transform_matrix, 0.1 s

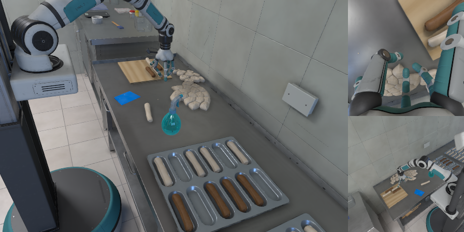R 664 250 837, 0 -2 -100, 100 0 0, 32, tips 0 -24 147, 113 -37 129, 14 20 146, -14 19 146, -112 -36 129. Base. Camera 128 -948 1467, 38 72 -58, 91 -41 8
matrix: -0.001 1.000 0.003 0.664 1.000 0.001 -0.016 0.250 -0.016 0.003 -1.000 0.837; gripper: 0.032; thumb: 0.000 -0.024 0.147; index: 0.113 -0.037 0.129; middle: 0.014 0.020 0.146; ring: -0.014 0.019 0.146; little: -0.112 -0.036 0.129
base: 0.000 0.000 0.000

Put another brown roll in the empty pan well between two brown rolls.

matrix: -0.001 1.000 0.003 0.653 1.000 0.001 -0.011 0.316 -0.011 0.003 -1.000 0.835; thumb: 0.000 -0.025 0.146; middle: 0.014 0.019 0.146; ring: -0.014 0.020 0.146; little: -0.112 -0.037 0.129
